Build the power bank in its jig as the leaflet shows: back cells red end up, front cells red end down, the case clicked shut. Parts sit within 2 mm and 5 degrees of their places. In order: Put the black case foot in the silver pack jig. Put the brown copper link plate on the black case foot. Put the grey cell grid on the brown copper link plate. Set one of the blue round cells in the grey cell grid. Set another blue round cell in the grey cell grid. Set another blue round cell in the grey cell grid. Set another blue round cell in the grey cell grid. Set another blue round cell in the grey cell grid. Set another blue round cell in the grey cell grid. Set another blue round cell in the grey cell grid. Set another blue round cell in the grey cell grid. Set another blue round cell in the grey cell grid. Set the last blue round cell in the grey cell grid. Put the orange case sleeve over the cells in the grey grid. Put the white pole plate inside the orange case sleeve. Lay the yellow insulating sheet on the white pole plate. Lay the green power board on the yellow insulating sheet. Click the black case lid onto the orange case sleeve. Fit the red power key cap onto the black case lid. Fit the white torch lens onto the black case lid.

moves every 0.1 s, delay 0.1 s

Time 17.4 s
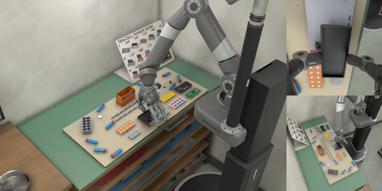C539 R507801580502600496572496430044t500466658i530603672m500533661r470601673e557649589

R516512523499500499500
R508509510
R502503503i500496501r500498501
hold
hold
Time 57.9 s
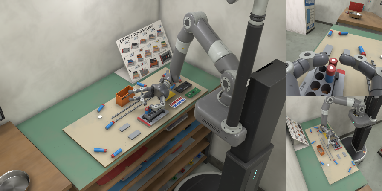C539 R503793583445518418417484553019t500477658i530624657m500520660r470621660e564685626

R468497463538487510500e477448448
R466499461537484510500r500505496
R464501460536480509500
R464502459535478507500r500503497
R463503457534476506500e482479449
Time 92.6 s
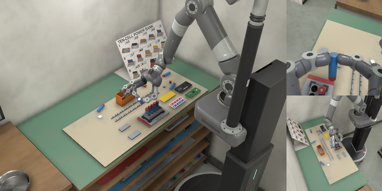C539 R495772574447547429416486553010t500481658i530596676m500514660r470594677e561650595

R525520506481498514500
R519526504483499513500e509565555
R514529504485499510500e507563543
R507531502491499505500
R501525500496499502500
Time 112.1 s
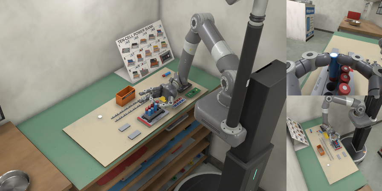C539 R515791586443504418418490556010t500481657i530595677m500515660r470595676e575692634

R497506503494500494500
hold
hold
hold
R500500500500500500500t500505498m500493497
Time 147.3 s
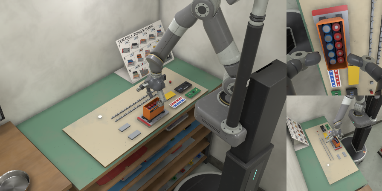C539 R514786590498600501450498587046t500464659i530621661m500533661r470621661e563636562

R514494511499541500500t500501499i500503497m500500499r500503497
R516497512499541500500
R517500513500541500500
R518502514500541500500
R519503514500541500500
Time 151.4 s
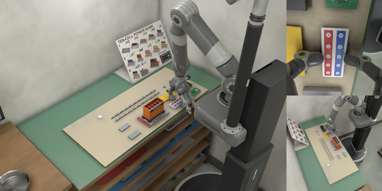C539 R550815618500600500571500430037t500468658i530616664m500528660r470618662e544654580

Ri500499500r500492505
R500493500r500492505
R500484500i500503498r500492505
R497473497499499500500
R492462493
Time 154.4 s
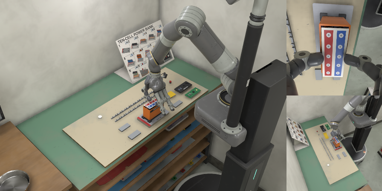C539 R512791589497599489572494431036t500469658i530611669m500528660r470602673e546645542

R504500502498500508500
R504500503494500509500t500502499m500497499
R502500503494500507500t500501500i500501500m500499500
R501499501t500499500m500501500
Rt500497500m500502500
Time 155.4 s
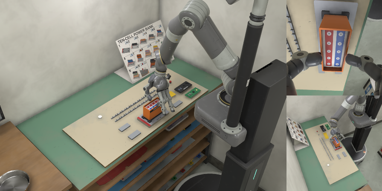C539 R513791589484597484571500430043t500466657i530611668m500531661r470604671e550642551

Ri500505496r500512491
Ri500507494r500507494
Ri500508493r500504497
Rr500502498
R501499501
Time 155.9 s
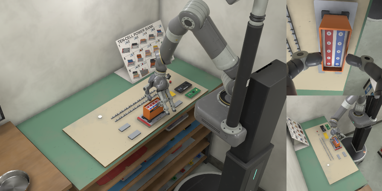C539 R513791589484597484571500430043t500466657i530621660m500532661r470623658e550642551

R502491503501500499500
R505484508502500498500i500501499
R513489524504500496500
R520499540505500495500r500503497
R523508548505500495500
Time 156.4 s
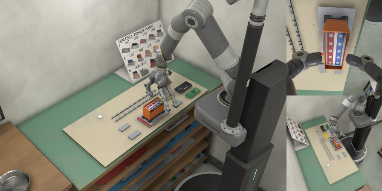C539 R516786594487598487571500430043t500466657i530624657m500532661r470620661e553640550

R525514549505500495500
R526519547505500495500r500503497
R525523545505500495500
R521527541504500496500r500503497
R518530535504500497500r500507494
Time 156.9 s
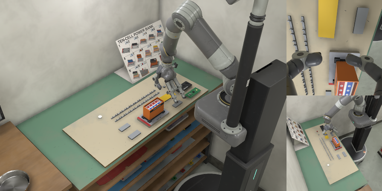C539 R529795621496600496572500430043t500466657i530625657m500532661r470618663e543649562

R513528523503500498500
R507523512r500508493
R502512504502501500500r500503497
R500503501
hold
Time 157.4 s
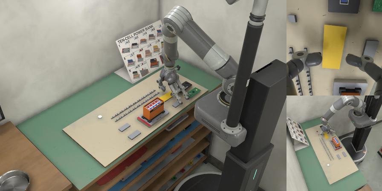C539 R535808632500600499571500430043t500466657i530625657m500532661r470625657e536659574

R500500499
R500501500
R499507500500503500500
R499512500500505500500
R499514500500504500500
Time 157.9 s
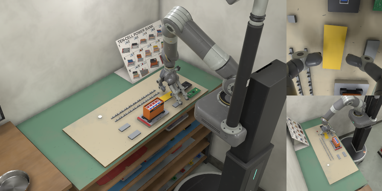C539 R535809632500600500570500429043t500466657i530625657m500532661r470625657e536660574

R500513500
R501510500
R500506500500500500500
hold
hold
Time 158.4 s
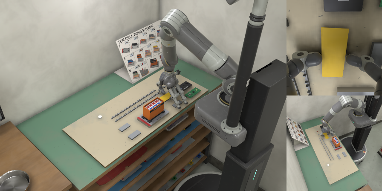C539 R535815632500600500567500426043t500466657i530625657m500532661r470625657e533664577

Rt500505500m500495499
Rt500506500
Rm500495500
Rt500501500i500499501m500498499r500499501
Ri500495505m500497499r500494505
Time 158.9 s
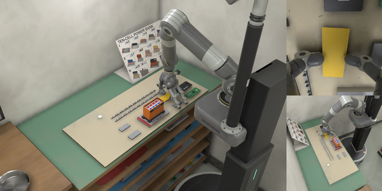C539 R535815632500600500567500426037t500469658i530625657m500529660r470625657e533664576

R500501500i500493506r500493506
R500500500t500501500i500493506m500497499r500492506
Ri500494505r500492506
R500499500t500502500i500494504r500492506
Ri500496503m500497500r500493505
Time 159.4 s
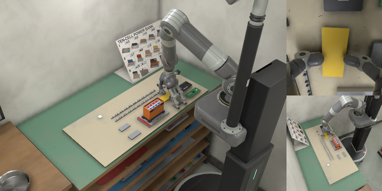C539 R535815632500600500567500426035t500469658i530617664m500527659r470614665e533664576

R500499500
Rt500502499i500497502
R500498500t500503499i500497502m500497499r500497502
R500493500
R500488500i500498501
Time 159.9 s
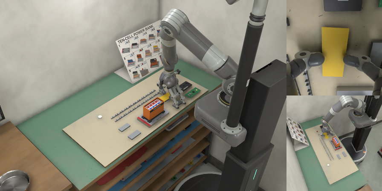C539 R535814632500600500567500426034t500470658i530611668m500527660r470610668e534664576

R499483498
R498478496
R495475492499499500500i500498501
R494475487
R492477484499499499500
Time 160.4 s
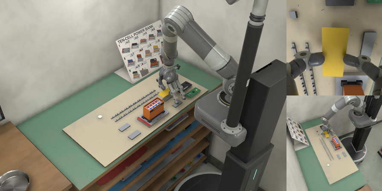C539 R533802629499600499568500427033t500470658i530608669m500527660r470608669e537657569

R490479481
R489482479
R488484478498499500500
R488486477
R488488476
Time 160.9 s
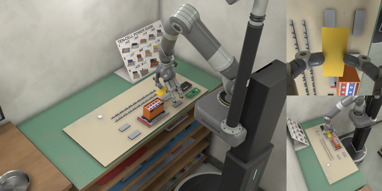C539 R528792618500600498569498428033t500470658i530607670m500527660r470608669e542649557

R487490475499499499500
R487491475
R486492474498499500500
R487493474
R487495474
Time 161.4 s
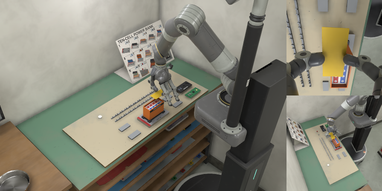C539 R521787604500600496570497429033t500470658i530607670m500527660r470608669e545645545

R486497474499499499500
R486500475
R488502477498499500500
R491505483
R495507490
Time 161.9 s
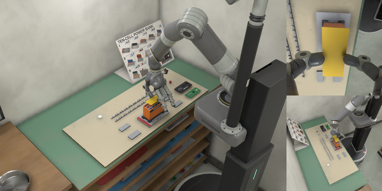C539 R514786590501600494571495430033t500470658i530607670m500527660r470608669e547645537

R497505495
hold
hold
hold
R500503500498500501500
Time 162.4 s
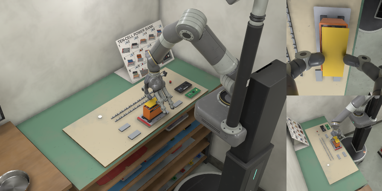C539 R513788588501600494571495430033t500470658i530607670m500527660r470608669e546646536

R499506500496500503500
R499507501496500503500
R500506501
R500503500499500501500
R500501500
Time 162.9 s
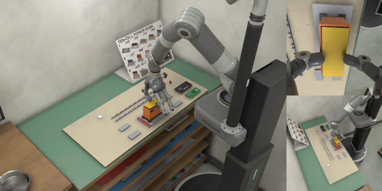C539 R512791588498599489571494430033t500470658i530607670m500527660r470608669e545646540

R500500501
R499501502500500501500
R499501501502500503500
R502501501503501506500
R504500502498501508500
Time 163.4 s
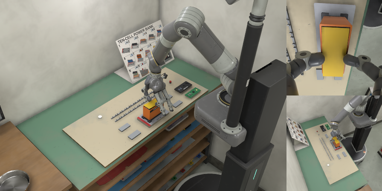C539 R512792589494599490571497430033t500470658i530607670m500527660r470608669e545646541

R504499503494500508500i500501500
R502500502495500506500t500501499i500505497m500499499r500504497
Rt500498500i500511492m500502500r500511492
R501499499t500496500i500514489m500505500r500515488
Rt500495500i500512490r500512490
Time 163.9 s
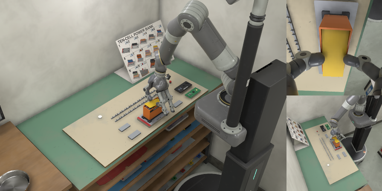C539 R513791589484598485571501430034t500470658i530615665m500527660r470615665e549643549

Rm500504500r500507494
hold
hold
hold
hold
R503489503500500499500
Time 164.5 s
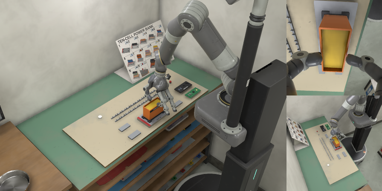C539 R513791589484598485571500430043t500466658i530624657m500532660r470625656e549643549

R508478507501500499500t500507500m500496500
R523479519503500498500t500515500m500488500
R539487531504500497500
R546495538504500497500t500506500m500493500
R548502540504500497500t500498499i500498502m500499499r500498503
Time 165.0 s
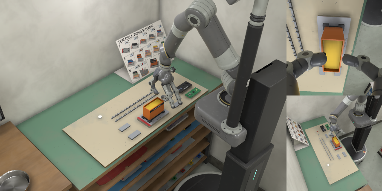C539 R523783598487599489571501430024t500476658i530624657m500523660r470625657e557638550

R549507540504500496500t500497500i500501500m500497500r500500501
R549509539503500496500t500501500m500496500
R548512538503500497500t500504500
R548514539504501497500t500501500i500499501m500499500
R547517538504501497500t500502499i500496504m500497499r500498502
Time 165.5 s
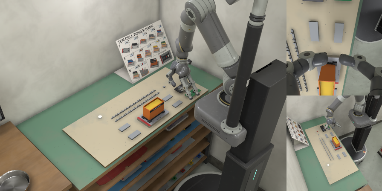C539 R549787620492600495571502430018t500477658i530625656m500518660r470623658e557639564

R545521537504500497500t500499500i500499500m500499500r500502498
R542526535504500497500t500501499i500498502m500497499r500499500
R538529531504500498500t500502501i500502498m500501501r500503497
R527528521t500502500i500503498m500498500r500502498
R514524511502501499500i500504496m500501501r500503497
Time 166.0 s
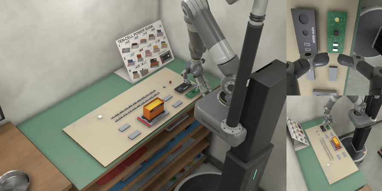C539 R573800639496600501571503430014t500479657i530621660m500516659r470619662e556649587

R505514504i500503497r500503497
Ri500502498
Rm500501500r500503497
Rr500506495
R499501500
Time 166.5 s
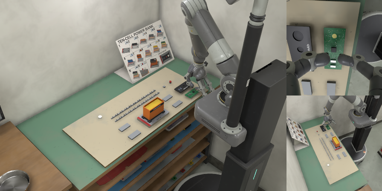C539 R577807642497600502571504429014t500480658i530625657m500517660r470618663e556653594

R499506500r500507493
R499512501r500503497e502506510
R499514501500499500500r500502498
R500512500
R500509499r500504496
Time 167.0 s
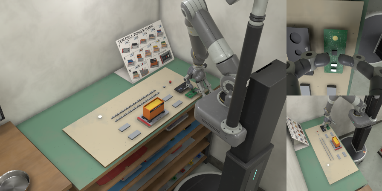C539 R576811643497600502571504430014t500480658i530625657m500517660r470622660e556655598

R500506500
hold
Rr500503497
hold
Rt500505500m500495500
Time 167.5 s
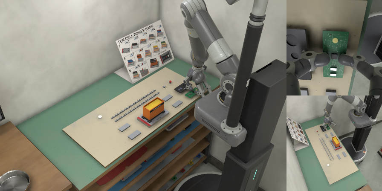C539 R576814643497600502571504430014t500480658i530625657m500517660r470621660e557657600

hold
Rm500495500
Rt500504500m500495500
Rt500500501m500499500
Rt500500499i500499501m500497498r500503497
Rt500502498i500494505m500495497r500500499
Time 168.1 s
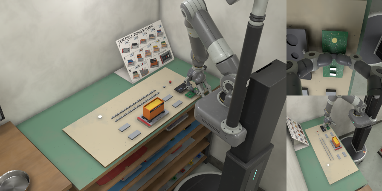C539 R576814643497600503571504430005t500484658i530625657m500512660r470621660e557657600

Rt500504497i500493506m500493496r500496504
Ri500492506r500494505
R500499500t500505497i500492506m500492496r500493505
R500492499i500492506r500494505
R499483498i500492505r500495504
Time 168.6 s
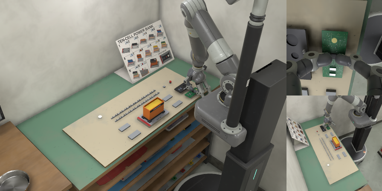C539 R576813643497600502571504430005t500484658i530614665m500512660r470613667e557657600

R493473494499500499500i500492505r500496503
R483466486i500492505
R472466478499500499500i500492505
R466471472498500499500i500492505
R462476469498500499500i500493503
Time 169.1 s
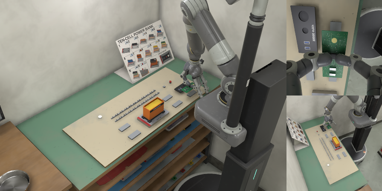C539 R568797635498600501571502430005t500484658i530602673m500512660r470608670e555648583

R460480467498500499500
R459484466498500499500
R458487466498500499500i500498501m500493497
R458489466498500499500
R458490465498500499500
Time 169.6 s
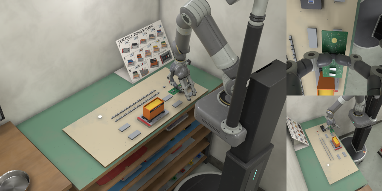C539 R546788617500600499571499430005t500484658i530596676m500512660r470608670e552642558

R458493465
R458495465499500499500
R458497466498500499500
R459500467
R467503472498500500500
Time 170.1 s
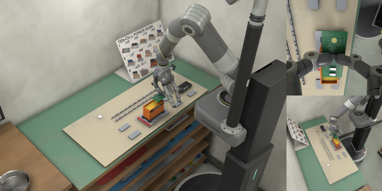C539 R523784597502600496571496429005t500484658i530595676m500512660r470608670e550643539

R477507481
R487507490
R495503496
hold
hold
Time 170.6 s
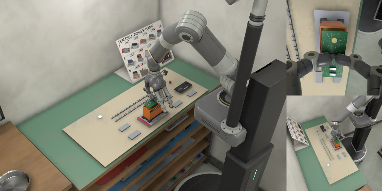C539 R514787589502600495571495429005t500484658i530595676m500512660r470608670e546646533

hold
hold
R500504500498500500500
R499508501497500499500
R499508501
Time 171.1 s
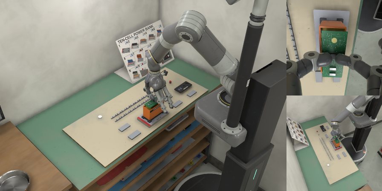C539 R514788590502600493571494429005t500484658i530595676m500512660r470608670e545647534

R500507500
R501504500
R500502501
R500501502
R500501502
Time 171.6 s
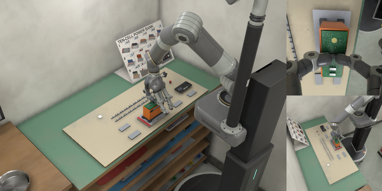C539 R514791590503600492571492430005t500484658i530595676m500512660r470608670e542649536

R500502501502500501500
R500502500505500502500
R501502499505500502500
R501503499504500502500t500504498m500494497
Rt500501499m500498499
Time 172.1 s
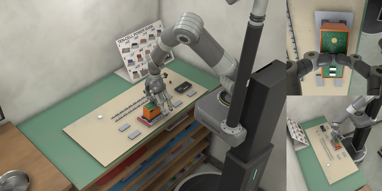C539 R514792590501600498571498429005t500484658i530595676m500512660r470608670e543648534

Rt500499500m500501500
Rt500498500m500502500
Rt500496500m500504500
Rt500498500i500510495m500504500r500506496
Ri500512494r500507495
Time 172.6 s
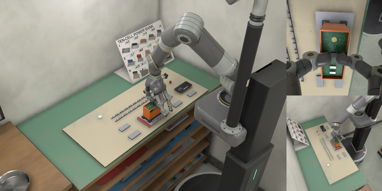C539 R514792590500600499571500429009t500482658i530595676m500514660r470608670e543648533

Rt500499500m500502500
Ri500505497
hold
Rm500501500
hold
Rm500501500
R501499501m500501500
R503491503
